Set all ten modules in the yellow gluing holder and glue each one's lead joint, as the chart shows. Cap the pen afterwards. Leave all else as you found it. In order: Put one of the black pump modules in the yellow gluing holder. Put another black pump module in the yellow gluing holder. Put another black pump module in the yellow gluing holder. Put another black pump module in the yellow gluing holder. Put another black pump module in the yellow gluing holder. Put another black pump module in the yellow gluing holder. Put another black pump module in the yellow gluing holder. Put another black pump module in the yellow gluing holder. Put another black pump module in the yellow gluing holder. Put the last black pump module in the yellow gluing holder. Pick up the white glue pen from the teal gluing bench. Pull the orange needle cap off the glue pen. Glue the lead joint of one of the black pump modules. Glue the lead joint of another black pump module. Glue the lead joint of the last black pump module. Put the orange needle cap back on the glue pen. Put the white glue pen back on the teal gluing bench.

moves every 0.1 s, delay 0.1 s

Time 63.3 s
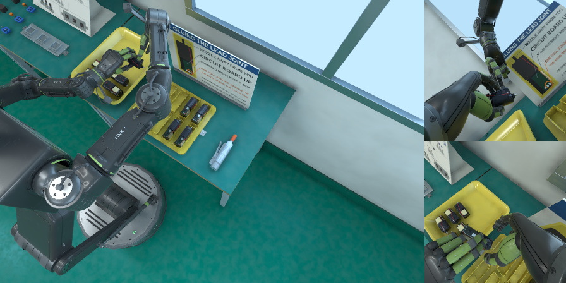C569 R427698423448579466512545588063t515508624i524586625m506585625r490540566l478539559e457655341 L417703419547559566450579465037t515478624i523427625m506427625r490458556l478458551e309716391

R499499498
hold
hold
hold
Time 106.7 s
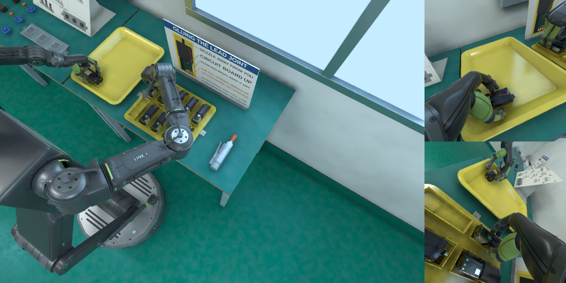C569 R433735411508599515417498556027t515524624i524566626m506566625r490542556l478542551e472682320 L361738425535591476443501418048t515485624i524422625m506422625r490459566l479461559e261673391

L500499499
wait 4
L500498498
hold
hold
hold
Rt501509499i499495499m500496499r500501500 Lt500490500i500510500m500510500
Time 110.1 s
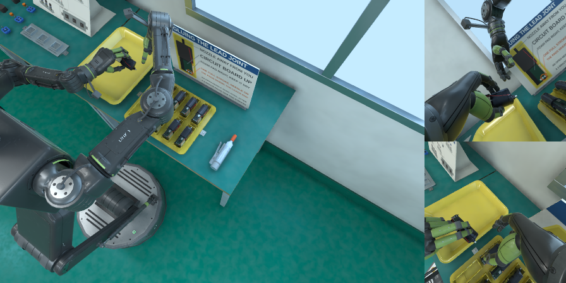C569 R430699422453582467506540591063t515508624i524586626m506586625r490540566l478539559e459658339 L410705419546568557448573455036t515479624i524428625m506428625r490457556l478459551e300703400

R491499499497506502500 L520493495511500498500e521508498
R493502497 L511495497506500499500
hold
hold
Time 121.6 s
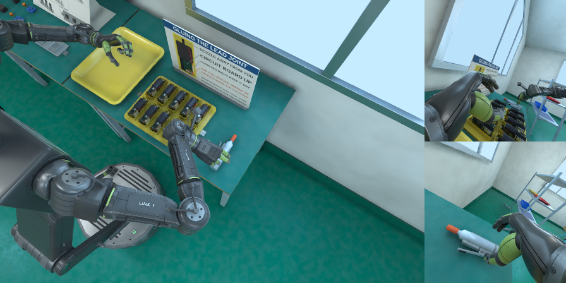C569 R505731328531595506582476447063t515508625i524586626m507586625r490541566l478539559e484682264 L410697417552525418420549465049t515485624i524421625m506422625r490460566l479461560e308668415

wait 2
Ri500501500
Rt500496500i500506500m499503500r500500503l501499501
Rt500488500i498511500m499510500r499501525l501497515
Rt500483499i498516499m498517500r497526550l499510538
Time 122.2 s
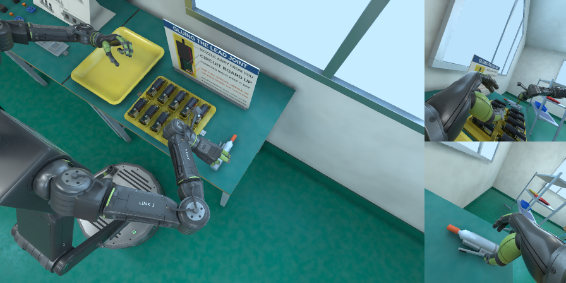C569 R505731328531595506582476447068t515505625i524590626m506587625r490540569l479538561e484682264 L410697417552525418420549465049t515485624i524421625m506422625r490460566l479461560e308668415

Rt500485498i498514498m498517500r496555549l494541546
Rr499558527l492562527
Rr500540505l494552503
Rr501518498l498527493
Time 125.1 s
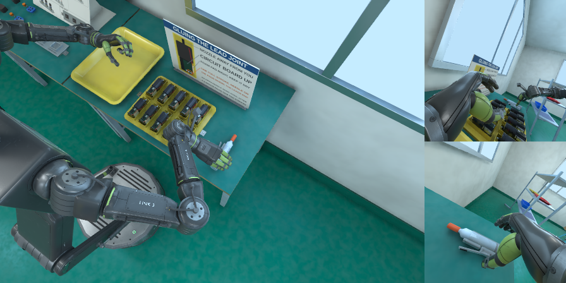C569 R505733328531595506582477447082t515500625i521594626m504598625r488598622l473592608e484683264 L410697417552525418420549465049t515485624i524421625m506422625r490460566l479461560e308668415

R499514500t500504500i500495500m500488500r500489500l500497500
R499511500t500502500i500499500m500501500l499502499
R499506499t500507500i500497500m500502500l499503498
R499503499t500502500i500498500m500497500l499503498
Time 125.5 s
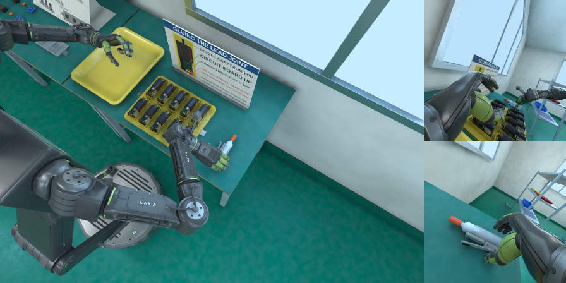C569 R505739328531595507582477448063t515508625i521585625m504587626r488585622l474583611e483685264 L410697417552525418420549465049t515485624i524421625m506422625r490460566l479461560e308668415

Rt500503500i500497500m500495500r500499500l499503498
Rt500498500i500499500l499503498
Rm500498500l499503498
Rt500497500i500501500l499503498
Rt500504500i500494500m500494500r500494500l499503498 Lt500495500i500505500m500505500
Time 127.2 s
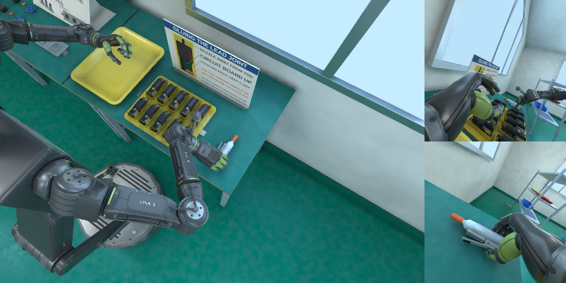C569 R505739328531595507582477448040t516519624i521574625m504574625r488573622l473571609e483685264 L410697416552525418420549465029t515475624i524431625m506431625r490460566l478461560e308668415

R494469503502494507500 L505500494
R492472505502491513500 L506500493
R488474509502487517500 L507499492
R483476513503485520500e503480491 L508500491
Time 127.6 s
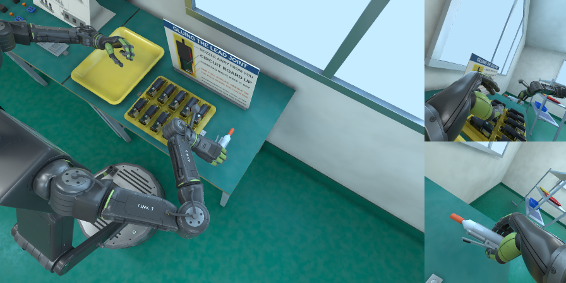C569 R502727330517598511589490456040t516519624i521574625m504574625r488573622l473571609e484680261 L413697414552525418420549465030t515476624i524431625m506430626r490460566l479461560e310668415

R478480517504484521500 L510501490
R475484520504484521500 L511501489
R474488521504484521500t499526493i499485497 L512500488
R474491521503484520500 L513500487
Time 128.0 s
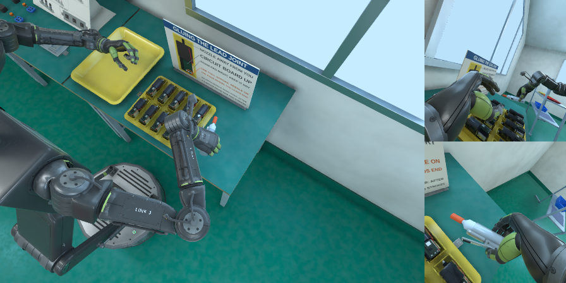C569 R491719338483597516596520479040t516519624i521574625m504574625r488573622l473571609e485673259 L418698410551525418420549465030t515476624i524431625m506430626r490460566l479461560e312670415

R474493521503484520500 L513501487
R473493521504485521500 L512501488e510500500
R473492522504485521500 L511501489
R473493522504484520500 L509500490
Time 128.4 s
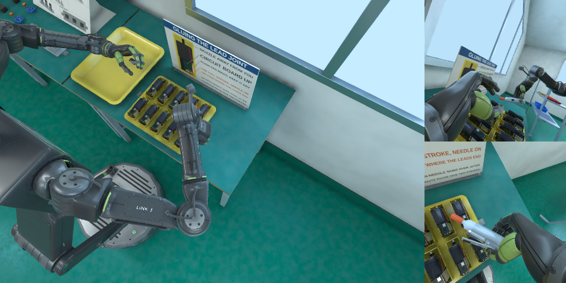C569 R479716347451586513587549502040t516519624i521574625m503574625r488573622l473571609e486674263 L424699404551525418420549465030t515476624i524431625m506430626r490460566l479461560e316670415

R473494522503484520500 L507501492
R472494522503484521500 L507500493
R472493522504485521500t498526493 L506500493
R472494522504485520500 L505499494
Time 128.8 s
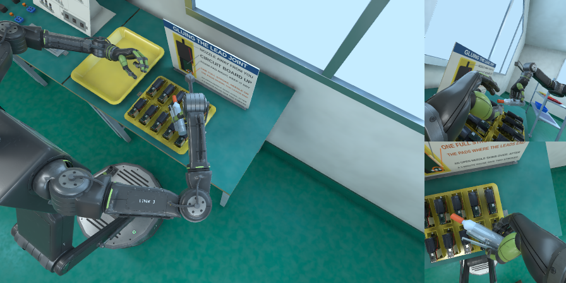C569 R466713357426567502565572524040t516519624i521574625m503574625r488573622l473571609e486678272 L428699401551525418420549465030t515476624i524430625m506430626r490460566l479461560e319671415

R471494522503484520500 L504499495
R472494522503485519500 L503499496
R475495519503487517500 L503500495
R480496515503490514500 L503500495
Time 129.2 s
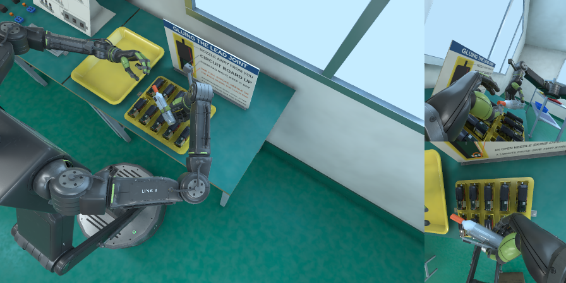C569 R454710366411543485534585539040t515519624i521574625m503574625r488574622l473571609e484684285 L430700399551525418420549465030t515476624i524430625m506430626r490460566l479461560e320672415

R488497508502494508500
hold
hold
hold
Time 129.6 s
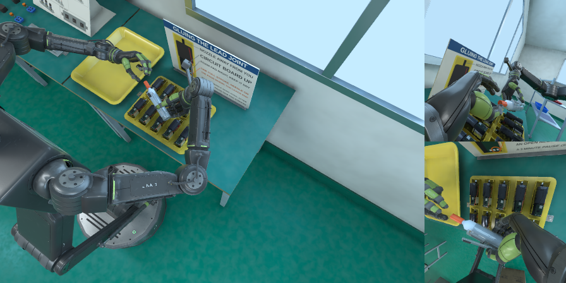C569 R450709368408534479522587543040t515519624i521574625m503574625r488574622l473571609e482687292 L431700398551525418420549465030t515476624i524430625m506430626r490460566l479461560e321672415

hold
hold
L499499500
R499500499 L498499500
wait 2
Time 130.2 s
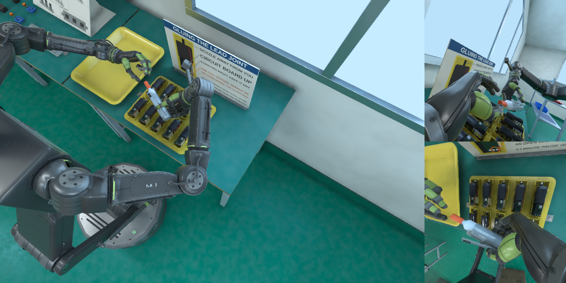C569 R450709368408534479523587543040t515519624i521574625m503574625r488574622l473571609e482687291 L431700399551525418420549465030t515476624i524430625m506430626r490460566l479461560e321672415

hold
L502504495499499500500
L505508490498499500500
L507509487498499499500
Rt497525493i500485497m501493499 L507506487498499499500
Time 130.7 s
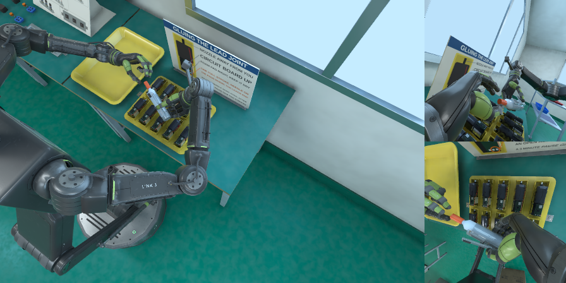C569 R450709368408534479523587543040t515519624i521574625m503574625r488574622l473571609e482687291 L432702397552524418420548463030t515476624i524430625m506430626r490460566l479461560e321674415

L506503488
L504501491
L501500495
hold
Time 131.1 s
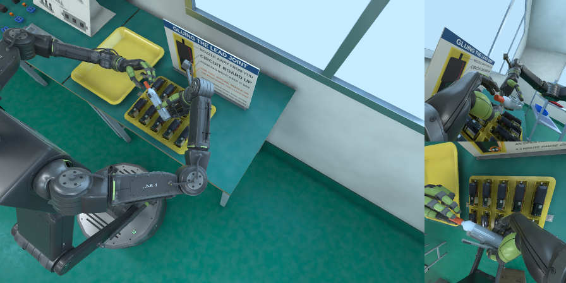C569 R450709368408534479523587543040t514519624i521573625m504574626r488574622l473572609e482687291 L435704392553522418421548462030t515476624i524430625m506430626r490460566l479461560e323678414

hold
Rt500526493i500486497r500496499 L499499500
Rt500525494i500487497 Lt500495500i500505500m500506499
Rt499523495i500488498m501494499r500497499l499499500 Lt500489500i500511500m500512499
Rt499521495 Li500511500m500511500
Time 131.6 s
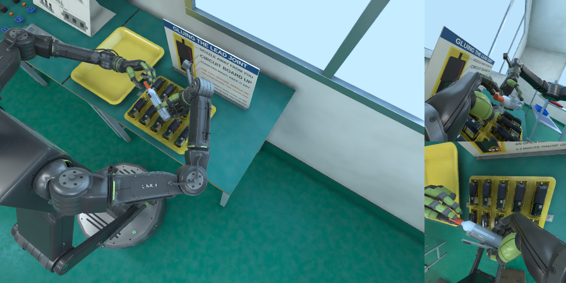C569 R450709368408534479523587543040t514519624i521573625m504574626r487574622l473572609e482687291 L435704392553522418421548462028t515475624i524432625m506432625r490460566l479461560e323678414

Rt499520496i500489498m500495499 Lt500499500i500501500m500501500
Rr500498500l500498500 Lt500494498i499503499m500502499r500500498l500500498
Rt499519496i500490498 Lt501487496i498506498m500506498r500500497l500500497
Lt502484495i499509497m500508497r500500497l501500497
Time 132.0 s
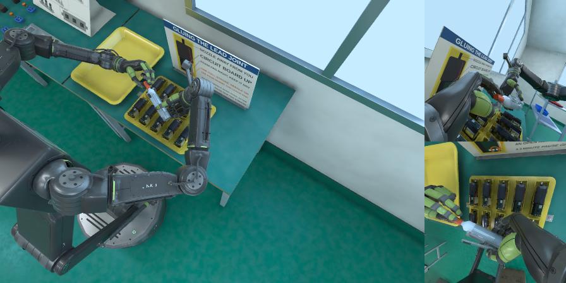C569 R450709368408534479523587543040t514519624i521573626m504574626r487574622l472572609e482687291 L435704392553522418421548462013t515467624i524439625m506440625r490460566l479461559e323678414

L498499501t502487496r500500497l501499497
Rt500518496r500497499 L497498502t502488496i498510497r500500497
L495497506i498511497r500500497l500500498
L492495510i498512496m500501500r500500497l500500498
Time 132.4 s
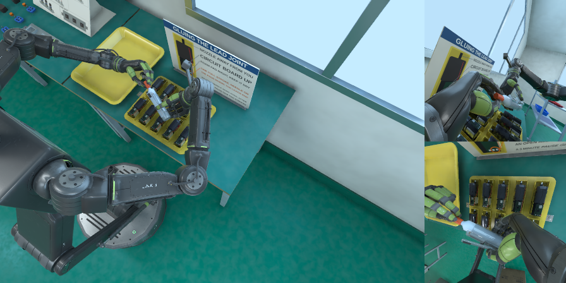C569 R450709368408534480523587543040t514519624i521573626m504574626r487574622l472572609e482687291 L435704392553522418421548462004t515462623i524439625m506447622r490460562l479460556e323678414

L489495513t503488496i498512496l500500498
R497499498499501500500 L488494515r500499497l500499498
R490501491494505501500 L492496510
R482504482490509503500 L496497503
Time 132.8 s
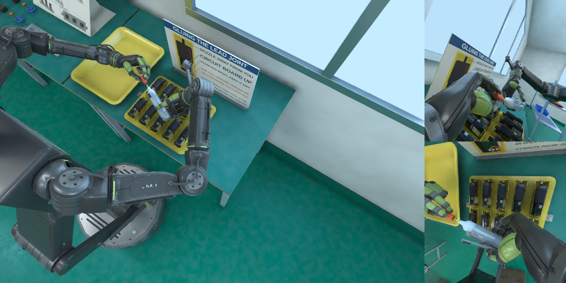C569 R450709368408534480523587543040t514518624i521573626m504574626r487574622l472572609e482687291 L431702398553522418421548462004t514462623i525440626m506447623r490460559l478460553e321676414

R475506476486514505500 L493496499502500499500t504488496i497512496m499502500r500499499l500499499
R470506473483516505500 L487493497504499499500
R467505474481517506500 L482491488507498498500
R467503477481517506500 L480491478510497496500t505487496i498514495r500499499l500499499
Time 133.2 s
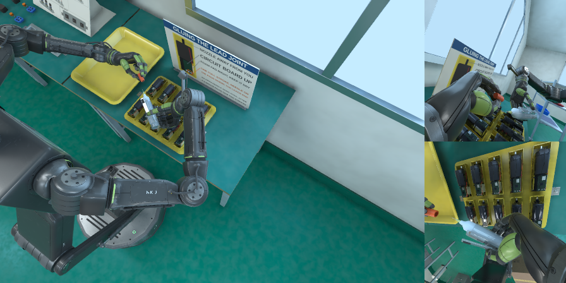C569 R440711359404525491523595520040t514518624i521573626m504574626r487574622l472572609e483689282 L428701398554524419421549463003t514462623i524440626m506448623r490458557l478459552e317674415

R468501480481517506500 L479494469512496495500
R468499483482517505500e501497486 L479497464513495495500
R467497486482517505500 L479501462514495496500t505488496i496513495m500502499
R467497488481517506500 L481504462514496496500t505490496i496511496m500501499
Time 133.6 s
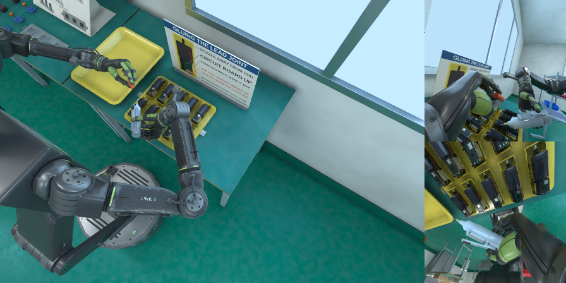C569 R426712351402517511516598487040t514518624i521573626m504574626r487574622l472572609e483689274 L420699387560534428427560467002t514461623i525440626m505448623r490457556l478458551e303676413

R469497491481517506500 L485508468512497496500t505490497
R471498495482517506500 L489510474510497496500t505490497m501499500
R476499499484516505500 L493511480507498497500t504488496i498513495
R483502501486513504500 L495510486505499498500
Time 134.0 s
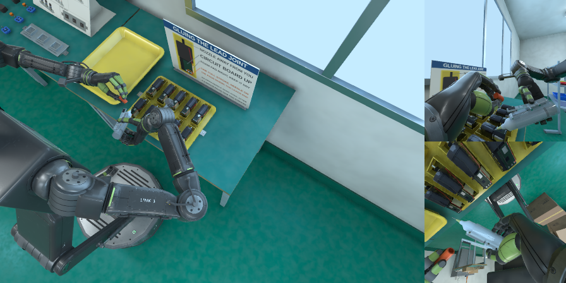C569 R413711348406515531500591458040t514518624i521573626m504574626r487574622l472572609e482689272 L413703373566543439432569475003t515463624i523440626m506449622r490457556l478458551e294685408

R490506501491508503500 L497509490
R495508500 L498507492
R498505499 L499503495
R499501498500500500500t501518497i499490498r501498500 L499501498
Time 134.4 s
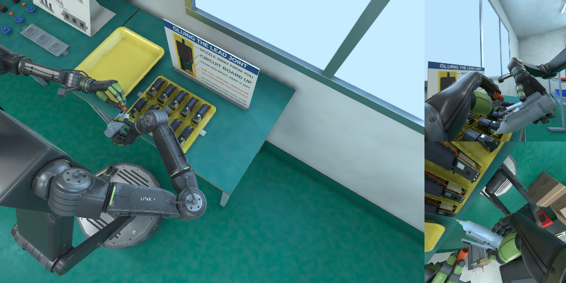C569 R408714349410516541490584447040t514518624i521573626m504574626r487574622l472572609e482691273 L412708369568545441433571478003t515463624i524440626m506449622r490457556l478458551e292690405

hold
L499499500500499500500
hold
hold
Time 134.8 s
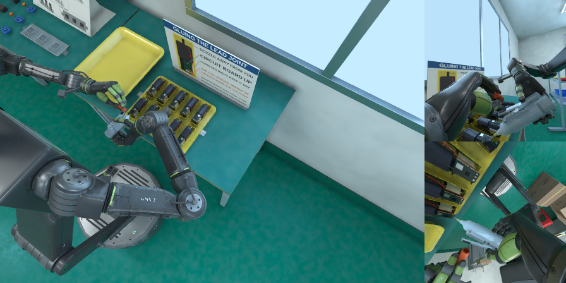C569 R408714349410516541490584446040t515519625i521573626m504574626r488574622l472571609e481692273 L412708369568545442434571477003t515463624i524440626m506449622r490457556l478458551e292690405

R499501500501500500500 L499505498e503500501
R500503500503500500500 L499510497
R500503499 L500509497
L499506496
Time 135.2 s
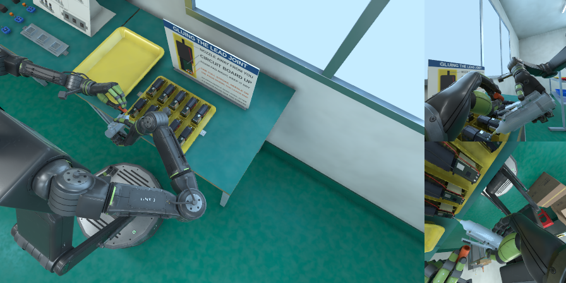C569 R408715349410515541490585448040t515519625i521573626m504574626r488574622l472571609e481692272 L412710369568545442434571477003t515463624i524440626m506449622r490457556l478458551e292691405

L498506495
R498499500 L498507494
L498508494
R498498501 L498508494
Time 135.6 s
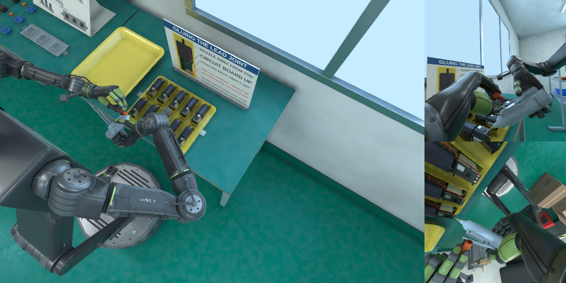C569 R408716349410514541490585449040t515519625i521573626m504574626r488574622l472571609e481692272 L412713367568545442434571477003t515462623i524439626m506448622r490457556l478458551e292693404

L498505495t505488496i497515495m499501500
L499503496
Rt499517496l501499500 L499502498
L500500499t506491497i498514495m500501500
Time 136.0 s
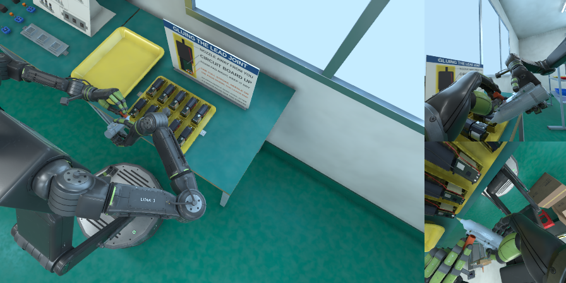C569 R407715349410515541490585448040t515519625i521574626m504574626r488574622l472571609e481692272 L411716365568545442434571477002t515460623i524438626m506448623r490457556l478458551e292695403

L500495502
R500499500 L501490504t505494498
R501498500 L501487505t505495498i497513495
R502497498 L503485505i497513496m500499500
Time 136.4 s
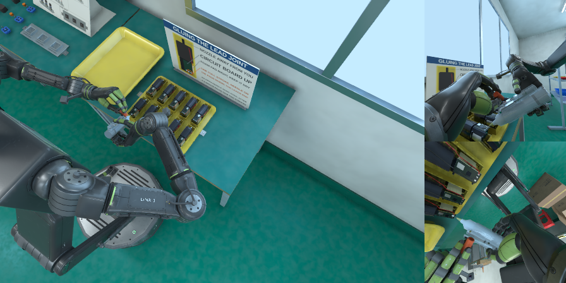C569 R407715349410515541490585448040t515519624i521574626m504575626r488574622l473571609e481692272 L411714367568545442434571477002t515460623i525438626m506449623r490457556l478458551e292693404

R509493493 L509485498i497513496
R516490488 L517487490t503488496i497513495m500500499
R523492484 L523492483t503486495i497514495m500502499
R526498482 L526497482
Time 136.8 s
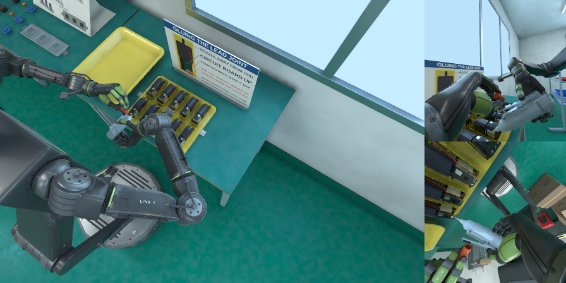C569 R411713347410515541490585449040t515519624i521574626m504574626r488574622l473571609e482689268 L416708366568545442433571477005t517464624i524440626m506448622r490457556l478458551e295693405

R521503486 L521502486
R513506491 L513506491
R506504496 L505505496i498514495
R501501498499500500500
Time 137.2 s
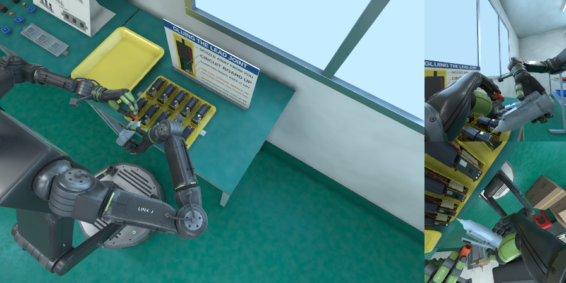C569 R421714341410514541490585449040t515519624i521574626m504574626r488574622l473571609e483684260 L425709360568545442433571477003t516463624i523440626m506450622r490457556l478458551e304701403

hold
hold
L499499499
Lt502487496
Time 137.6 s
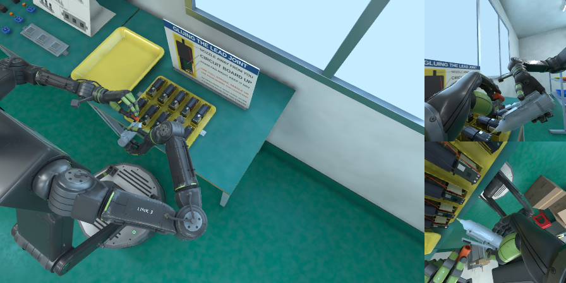C569 R421715341410514541490585448040t515519624i521574626m504574626r488574622l473571609e483684259 L425710360568545442434571477003t516463623i524440626m506450622r490457556l478458551e305702402

hold
L499499499
Lt504488496i498512495m500499500
Lt504489497i498512496m500499501
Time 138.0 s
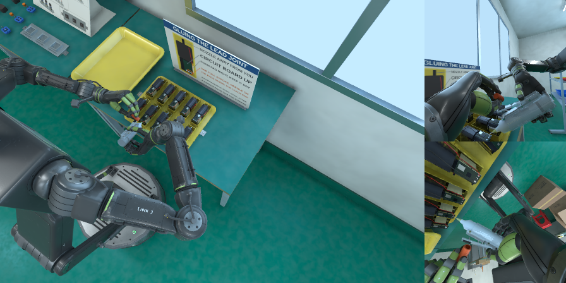C569 R421715341410514541490585448040t515519624i521574626m504574626r488574622l473571609e483684259 L425710360568545442433571477003t515463624i524440626m506450622r490457556l478458551e305702402

Lt504490497i498511496m500498501
hold
R499500500501499501500 L498500500t503492497i498510496
R499500500501498502500 L498502501t503492498i498510497
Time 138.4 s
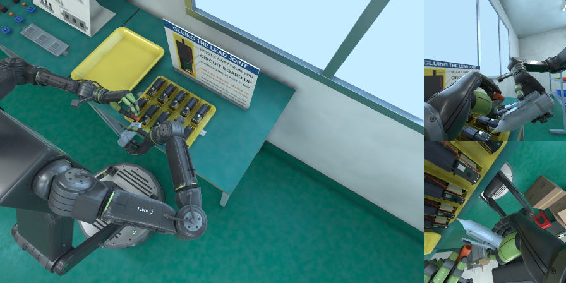C569 R421715341410514541490585448040t515519624i521574626m504574626r488574622l473571609e483684259 L425710360568545442434571477004t516463624i524440626m506448623r490457556l478458551e305702402

R499501500501498501500 L498504500501501499500t503492498
R499501500 L498504499t503490497i498511496
R498501500 L498504497500500500500
Rt499517497i500489498m501494498r499498500l499500500 L498507494t503491497i498509496
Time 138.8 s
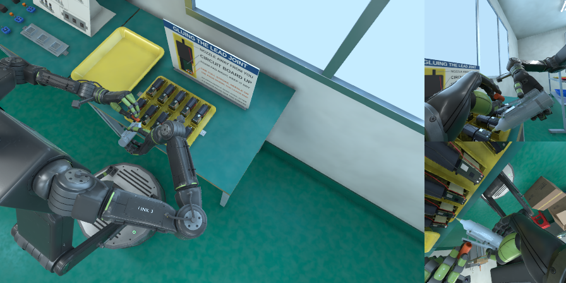C569 R421716341409512539490585449040t515519624i521574626m504574626r488574622l473571609e482685260 L425712360568545442434572478005t516464624i524441626m506448623r490457556l478458551e305701402

R498498500 L497508493t503492497i498508497m500499500
R498498501500500500500 L497508494t504493498m500499501
R498498501 L498506495t504491497i497513496m500501500
Rr501497499l500499500 L498504496t504489497i497514495m500503499
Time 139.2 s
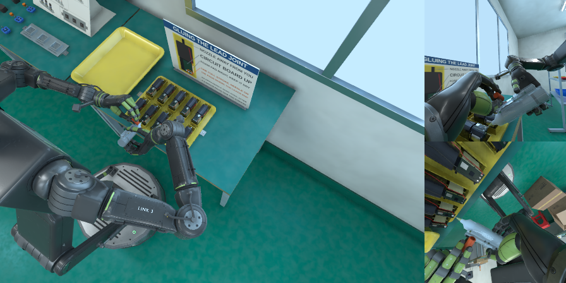C569 R421716341409513539490585449040t515519624i521574626m504575626r487575622l472571609e482685260 L424715358568545442434571478004t515462623i525439626m506447623r490457556l478458551e304704401

L499503497i497515495
R499498501 L499501499t504492497i497513495m500501499
L500498501t504494498i497513496m500499500
R500498501 L501493503t504497499i497512496m500498501
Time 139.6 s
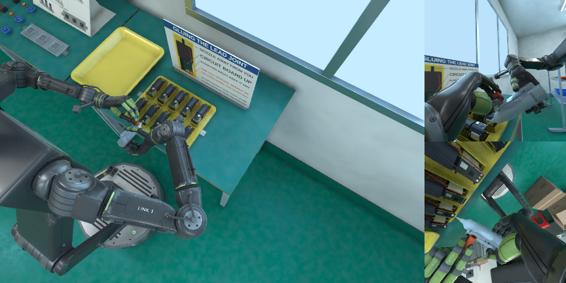C569 R421716341409513539490585449040t515519624i521574626m504575626r488574622l472571609e482685260 L424715357568545442434572478001t515460623i525438626m506450622r490457556l478458551e304705400

R500498500 L501489505i497511496
R500497500 L501486506
R504495496 L505486502t504494498i498512496
R512491491 L513486494t503490497i498512496m500501500
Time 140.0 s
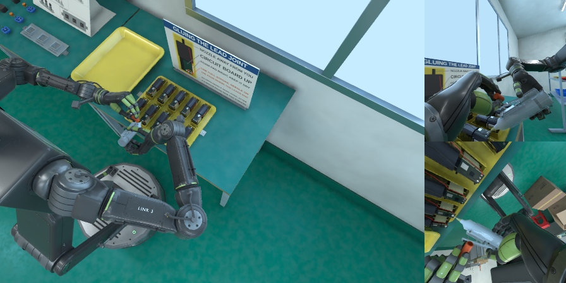C569 R421715341409512539489585449040t515519625i521574626m505574626r488574622l472571609e482685260 L425711360568545442433571478005t516464624i524440626m506448623r490457556l478458551e305702402

R520491485 L521489486t503487496m500501499
R525495482 L525494481
R524501483 L523500483i498512496
R517505488499500500500 L517505488t502489497
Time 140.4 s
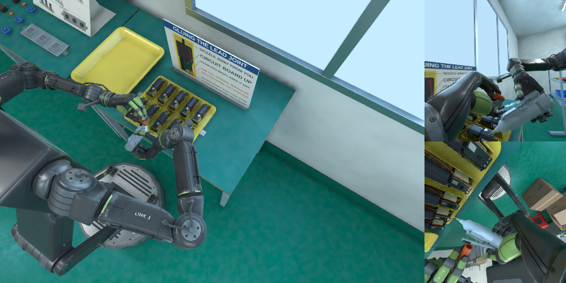C569 R430713335409513539490585449040t515519625i521574626m505574626r488574622l472571609e482679254 L434708353567545441433571478004t516463624i524440626m506449622r490457556l478458551e313706400

R509505493 L509506493
Rt500517497m500494498r500498500l501499500 Lt503490497i498511496m500500501
Lt503491497i498510497m500499501
R498499500 Lt503493498i498509497m500498501
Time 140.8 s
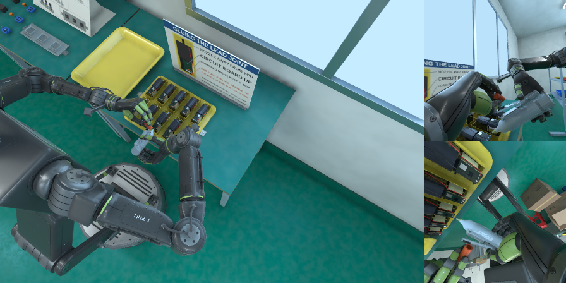C569 R434715332409513539489585448040t515519625i521574626m504574625r488574622l473571609e482677250 L438710351568545442434571478004t515464624i525441626m506449623r490457556l478458551e318710397

L499499499t502495499i498508498
R499500500500499500500 L499502499t502496499i498506498m501498501r500500501l501501501
R499502500 L499506499t501496499m501498501r500500502l501501502
R498503500 L498508498t501496499i499505498r500501503l501501503
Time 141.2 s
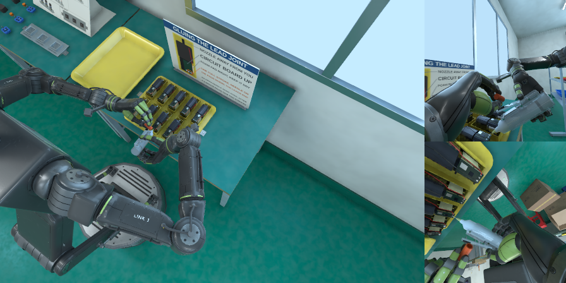C569 R434715332409513539490585448040t515519625i521574626m504574625r488574622l473571609e482677251 L438710351568545442434571478006t515465625i524441626m506447624r490458557l478458551e318711397

R497501500 L497509496t501497499i499504499m500498501r500501503l501501503
R497498501 L497509494r500501503
L497508494t501496499i499505498
R498498501 L497506495t501496499i499508497m500501499r499500500
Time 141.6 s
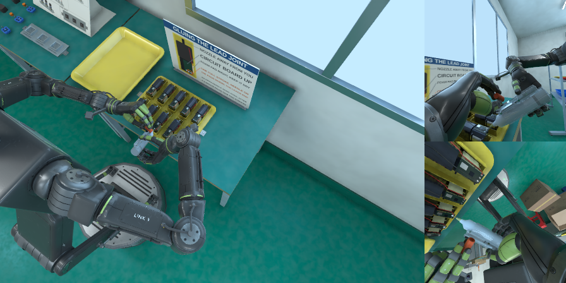C569 R434716333409513539490585448040t515519625i521574625m504574625r488574622l473571609e482677251 L438714349568545442434571478006t515463624i524439626m506445625r490459561l479460555e318712395

L498505496t502496499i498509497m500502499r499499498l500500499
Lt503495499i498510497m500503499l500500498
Lt503493498i497511496r500499497
L500498500m500502499l500499498
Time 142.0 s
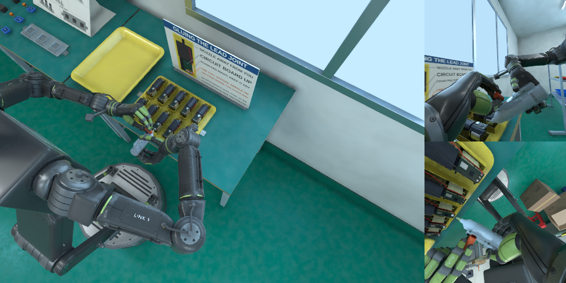C569 R434716333409513539490585448040t515519625i521574625m504574625r488574622l473571609e482678251 L437716349568545442434572478004t515461623i525439626m506446624r490458559l479459553e317714394

R499499501 L500493503t503495498i498510497r500499498
R500498500 L501489505t503496499m499500500r500499498l500499499
R500497500 L501486506t503496499m500499500
R504495497 L505485502i498510497m500501500l500500499
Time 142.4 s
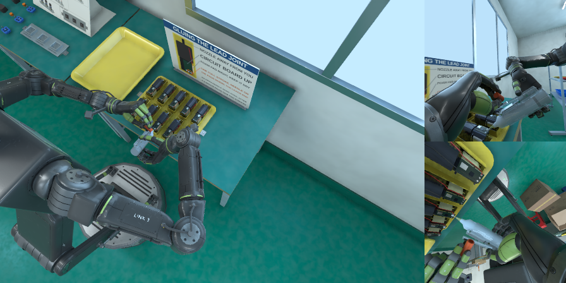C569 R434716333409513539490585448040t515519625i521574626m504574625r488574622l473571609e482677251 L438712350568545442433571478004t515462624i525439626m506447624r490457557l478458552e318712396

R512491491 L513485495
R519490486 L520489486
R524495482 L524494482t503495498i498507497m500499500
R522501483 L522500483t503496499i498506498m500498501r500500501l501500501
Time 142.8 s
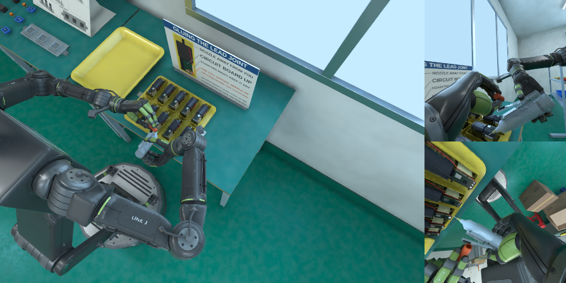C569 R440713329409513539490585448040t515519625i521574626m504574625r488574622l473570609e482674248 L445708347567545441433571478005t515464624i524441626m506448624r490457556l478458551e324712395

R516505488 L516504488t502496499r500501502l501501502
R508505494t501517497i500490498m500495499r500497499l499500500 L509505494t502492498i499507498m499500500
R502502497 Lt502489497i499508498m500502499
Lr500499499l500499499
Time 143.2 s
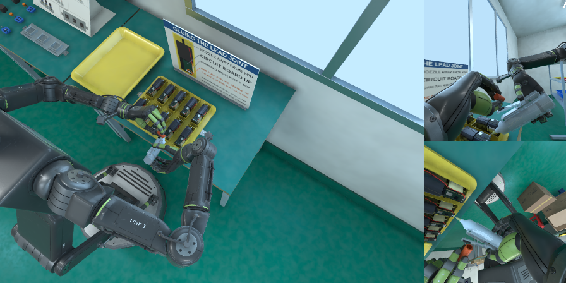C569 R447715324409512539490585448040t515519625i521574626m504574625r488574622l473570609e481670244 L451710343567545441433571478006t516465624i524441626m506446624r490458558l478459553e332716390

Lt502491497i498509497r500499498
R499499500 Lt502494498i498508497m500499500
L499499499t502496499i498507498
L499500499t502496499i499506498m500498501r500501501l501501501
